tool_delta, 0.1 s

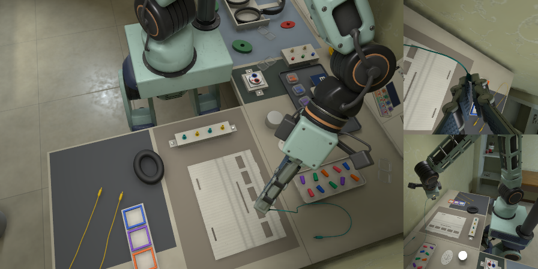R 136 518 133, -35 80 -49, -39 -60 -70, 6. Base. Camera 1561, 3 88 47, 100 -3 0

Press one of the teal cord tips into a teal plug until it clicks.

R500500500500500500498 B499499500
